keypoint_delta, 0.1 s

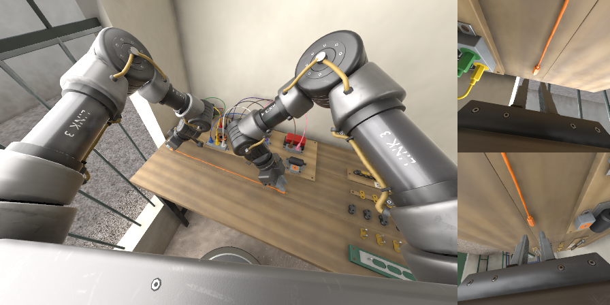R 205 526 264, 60 75 -27, 41 0 91, 21. L -266 528 476, -62 74 26, -39 0 -92, 21. Base. Camera 578, 0 78 63, 100 0 0

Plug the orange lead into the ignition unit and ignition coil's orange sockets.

R500507500502498499502498499 L497504500501500501501499501 B500500500
